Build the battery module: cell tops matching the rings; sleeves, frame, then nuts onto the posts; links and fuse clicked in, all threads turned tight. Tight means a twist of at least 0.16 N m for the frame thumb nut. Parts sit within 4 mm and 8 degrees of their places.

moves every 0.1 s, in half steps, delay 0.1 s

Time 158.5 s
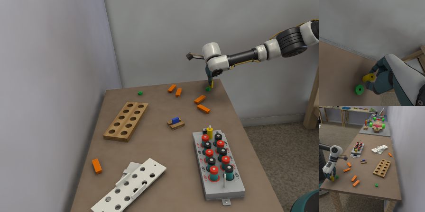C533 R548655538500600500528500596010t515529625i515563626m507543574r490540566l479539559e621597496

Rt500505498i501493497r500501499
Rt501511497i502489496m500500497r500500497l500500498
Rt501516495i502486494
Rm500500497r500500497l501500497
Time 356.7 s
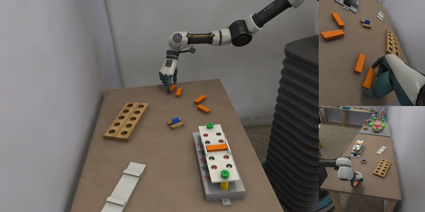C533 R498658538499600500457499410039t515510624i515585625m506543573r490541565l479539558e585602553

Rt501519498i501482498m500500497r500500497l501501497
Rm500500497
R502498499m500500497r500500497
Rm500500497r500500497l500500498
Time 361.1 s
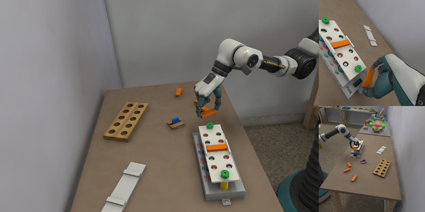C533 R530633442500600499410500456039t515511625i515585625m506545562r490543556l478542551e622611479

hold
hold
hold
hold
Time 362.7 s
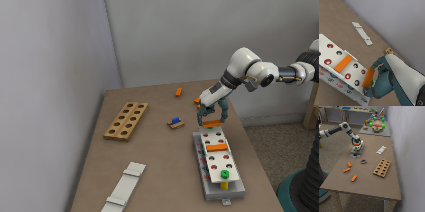C533 R531632424500600500400500491039t515511625i515585625m506545562r490543556l478542551e625606458

R504512492
hold
hold
R502500499501498502500
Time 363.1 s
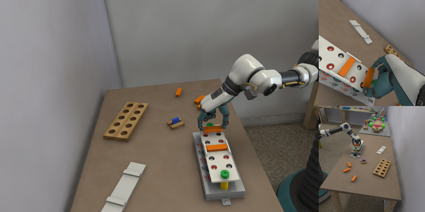C533 R531635422500600500400500497039t515511625i515585625m506545562r490543556l478542551e626605456

R500504500
R501508502
R501510502501500502500
R503512501
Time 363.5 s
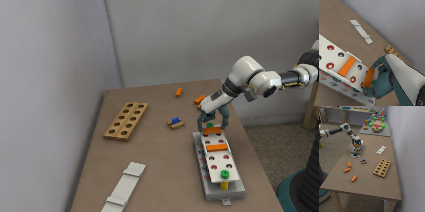C533 R530637422499600500400499497039t515511625i515585625m506545562r490543556l478542551e626605456

R502512499
hold
hold
hold
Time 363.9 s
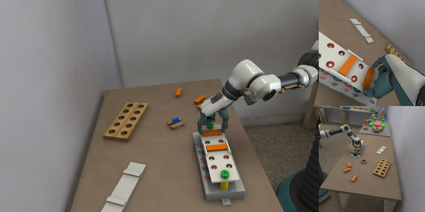C533 R530639422499600500400499497039t515511625i515585626m506545562r490543556l478542551e627606457

R502498499
Rt501514498i501486499
Rt500505500i500496500
Rt500499500i500501500
Rt500497500i500503500
Rt500496500i500505500
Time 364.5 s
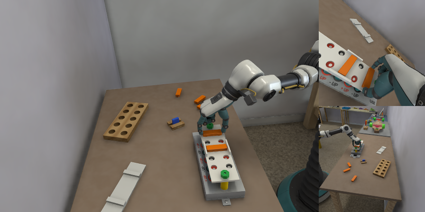C533 R530639422499600500400499497041t515509624i515585625m506545562r490543556l478542551e627606457

Rt500494500i500506500m500499505r500500503l500499501
Ri500503500m500498507r500499504l501498505
R504498499t500497500m500498508r500498507l500499504
R504496499m500500506r500499504l500499503
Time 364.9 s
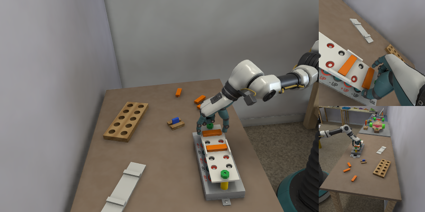C533 R530639422499600500400499497049t515504625i515591626m506544566r490542558l478540553e627606457

R504486499m500500505r500501503l500500502
R502476499499500498500t500505500i500495500r500499504l501499504
R502478499t500511500i500489500m500500502
R502488499t500511500i500489500
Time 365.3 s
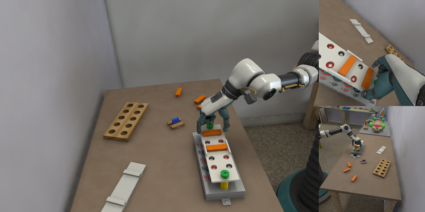C533 R530638422499600500400499497048t515503625i515590626m506543573r490541564l478539557e626605457

Rt500511500i500489500
Rt500501500i500497500
Rt500507499i500492499m500500498r500501498l500500499
Rt500502500i500498500m500500501r500501500l500500501
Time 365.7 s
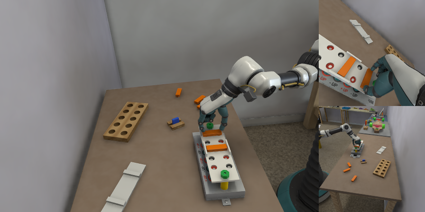C533 R530637422500600500400500497030t515516625i515577626m506543574r490540566l479539559e626605456

Rt500499500i500499500m500500501
Rt500505499i500495499m500501500r499500500l501500500
R502502499t500501500i500501500m500501500r500499500l501500500
R502510499l500500499
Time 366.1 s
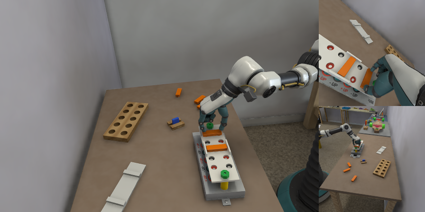C533 R530637422500600500400500497027t515517624i515574625m506543574r490541566l479539560e626605456

R502516499m500500501l499500500
R504518501l500500501
R504524501l500500501
R504530501t500499500
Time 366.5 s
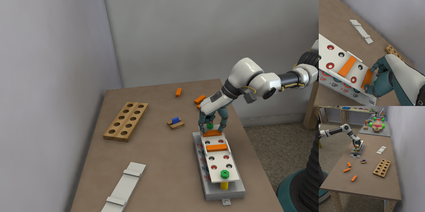C533 R530638422499600500400499497025t515519624i515574625m506544574r490540566l478539559e626605456

R504532501i500503500
Rt500499501
R504532501i499504501
hold
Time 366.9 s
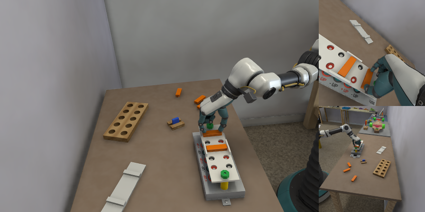C533 R530638422499600499400499497026t515518624i515574625m506544574r490540566l478539560e625605457

Ri499504501
hold
Ri499505501
R504526501i499506501
R504512501
R504502501
R504494501i500506500
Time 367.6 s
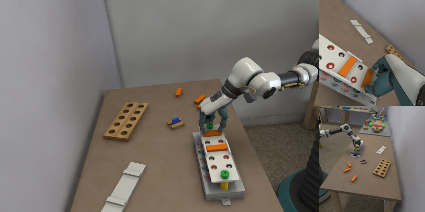C533 R530638422500600499400499496025t515519625i515574626m506544574r490540566l478539560e625605457

R504492501t500488500i500517499
R504492501t500484500i500524498
Rt500487499i500513499
Ri500502500
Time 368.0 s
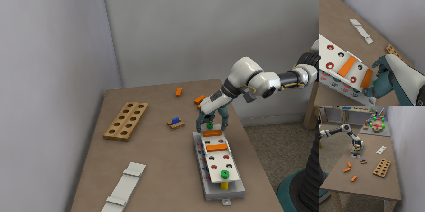C533 R530637422500600500400500497047t515507625i515594625m506544574r490540566l478539560e626605456

Ri500495501
R502496499
R502502499
R502514499
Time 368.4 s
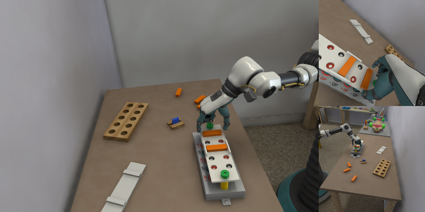C533 R530637422500600500400500497049t515503624i515591626m506544574r490540566l478539560e626605456

R503518501t500507501i500496500
hold
R502498499t500506500i500496500
Ri500496500
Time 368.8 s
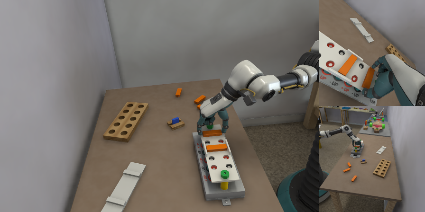C533 R530640422500600500400500497042t515508625i515587626m506544574r490540566l478539560e626606457

Rt500497500i500496500
Rt500499500i500501500
Rt501507500i501495500m500500499l501500499
Rt501515499i501488499m500500497r500500497l501500497
Rt501519499i501483499
Rm500500497r500500497l501500497
Rt501519498i501482498m500500497r500500497l501500497
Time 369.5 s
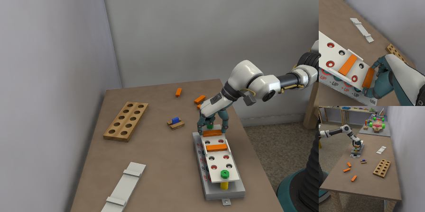C533 R530640422500600500400500497039t515510624i515585625m506544572r490540564l479539558e626606457

Rm500500497r500500497
Rm500500497r500500497l500500498
Rm500500497r500500497l500500498
hold
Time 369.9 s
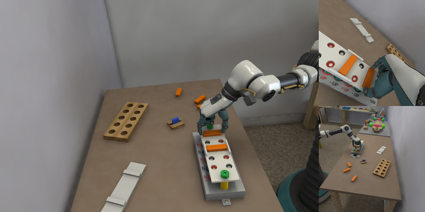C533 R530640422500600500400500497039t515510625i515584625m506544568r491539560l479539555e626606457

Rm500500497r500501498l500501498
R502494499
R502492499m500500497
Rm500501498r499501499l500501499
hold
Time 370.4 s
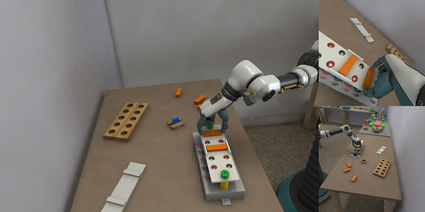C533 R530640422500600500400500497039t515510625i515584625m506544565r491540558l479540552e626605457

hold
Rt501509500i501491500
R502496499t500501500i500500501m500499500r501500500l500499500
Rt500498500i500502500
R504494499t500496500i500504500
R504484501t500495500i500506499m500500503r500499502l501500502
R504476505500498500500t500497500i500503500m500499505r500498503l501500503
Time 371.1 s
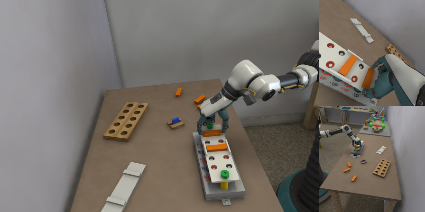C533 R530639422500600500400500497044t515507625i515587626m506544563r491541557l478540552e626605457

R503476528500492500500t500496500i500504500m500500506r499499505
R502486558500484500500m500500506l499501504
R501500588500478500500m500500506l500500503
R502508604500474500500r500500502l500500503
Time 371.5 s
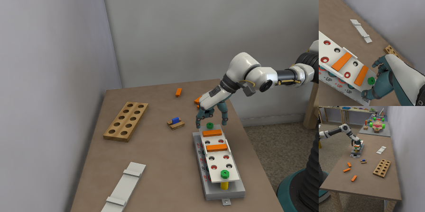C533 R530636429499600500401499490051t515502625i515592625m506544570r490539562l478540556e626608461

R502514611500472500500r500500502
R502514611500470500500r500500502
R501516609500470500500r500500502l500500501
R503516608500470500500
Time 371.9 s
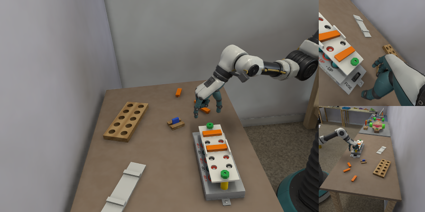C533 R530639451499600500404499471051t515502625i515592625m506543574r490539564l478540558e625615481

R501516609500472500500r500501501l500499501
R501516609500470500500r500501501
R501516609499470498500
R501516609499472498500m500500501
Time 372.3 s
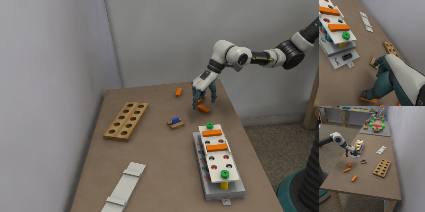C533 R530643472499600500412500452051t515502625i515592625m506543574r490540566l478539559e625614507

R502516611500472500500l501500500
R503518608500472500500
R503520602500472500500
R501522594498476501500
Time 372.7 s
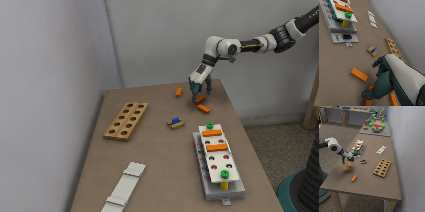C533 R530648494500600501423500436051t515502625i515592625m506543575r490540566l479539559e625605530

R500522567498482501500
R502518539500490500500
R502510514
hold
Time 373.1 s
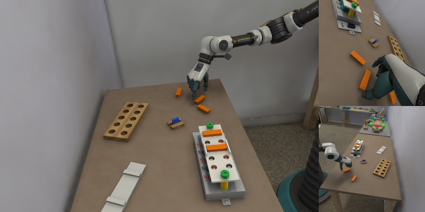C533 R530652506500600500431500428051t515502625i515592625m506543575r490540566l479539559e624598539

R502498499500500500500
hold
hold
R501506497500498500500
R501516497
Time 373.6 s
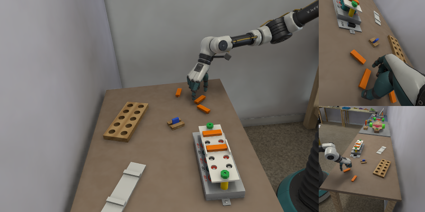C533 R530653507500600500431500428051t515502625i515592625m506543575r490540566l479539559e624598539

R503524497500498500500
R503522497500498500500
R503514497
hold
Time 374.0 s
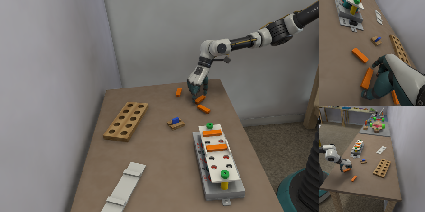C533 R530657506500600500432500427051t515502625i515592625m506543575r490540566l479539559e624600537

hold
Rt500503500i500496500
hold
R502498499i500496500
Rt500503500i500496500
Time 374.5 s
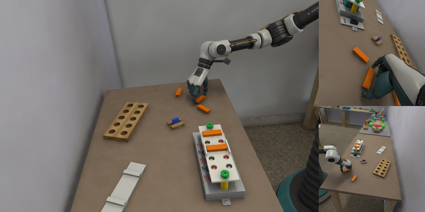C533 R530658506500600500432500426047t515504625i515589625m506543575r490540566l479539559e624601536

Rt500503500i500496500
Ri500496500
Rt500503500i500496500
Ri500495500
Rt500502500i500497500
Rt501508500i501491500m500500497r500500498l500500498
Rt501516499i502485499r500500497
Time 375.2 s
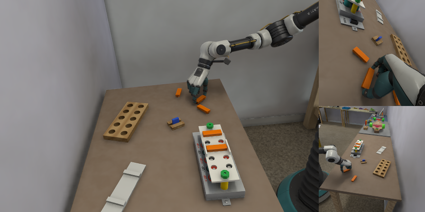C533 R530658506500600500432500426042t515507625i515584625m506543575r490540566l479539559e624601536

Rt501517499i502484499m500500497l501500497
Rt501519499i502483498m500500497r500500497
Ri501482498m500500497r500500497l501501498
Rm500500497l500500498
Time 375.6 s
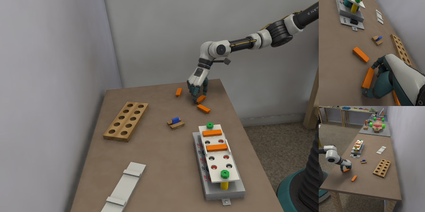C533 R530658506500600500432500426040t515508625i516583626m506544570r490540562l479539556e624601536

Rt501518498m500500497r500500497l500500498
hold
Rm500500497r500501497l500501498
R502488499
R502474499m500500497r500501498l500501498
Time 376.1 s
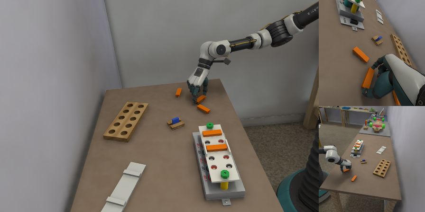C533 R530658506500600500432500426040t515509625i515583626m506544567r490540559l479540554e624601536

R503448495500502500500
R503418489m500501498r499501498
R502404468500508500500
R503410438500514500500m500501499r499501499l500501499
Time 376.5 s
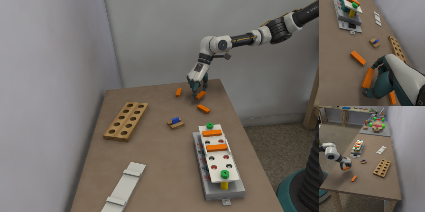C533 R530650505500600500432500427040t515509624i515583626m506544564r490541557l479541552e624598540

R505432410500522500500
R503456392500526500500
R502476382500528500500
R503486377500528500500
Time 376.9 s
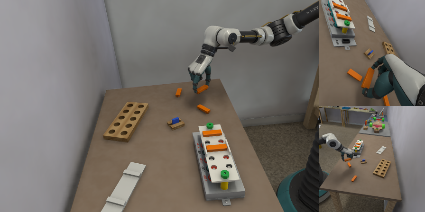C533 R530636491500600500423500437040t515509624i515583626m506545563r490542556l478542551e622601533

R503490379500530500500
R504490381500530500500
R504490381503530501500
R504488381503528501500
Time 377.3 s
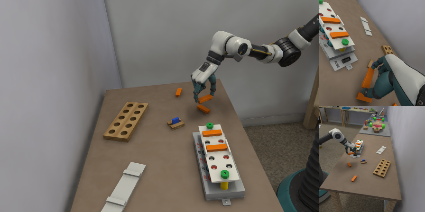C533 R530634467500600499411500453040t515509624i515583626m506545563r490542556l478542551e622613505

R504488381501528502500
R504490381500528500500
R505490383500530500500
R503490384503530501500
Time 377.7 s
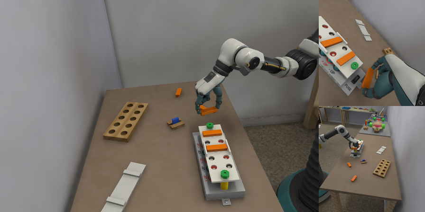C533 R530633443500600499404500472040t515509624i515583626m506545563r490542556l478542551e624612476

R503492386501528502500
R505498389501526502500
R504506413501522502500
R503514444501514502500
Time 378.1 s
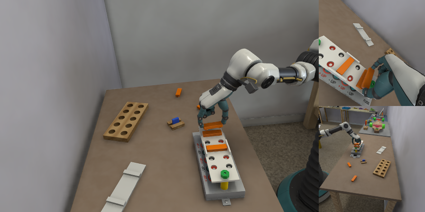C533 R530632421500600500400500491040t515509624i515583626m506545563r490542556l478542551e625604456

R503514476
R503506495500502500500
R502498499
hold
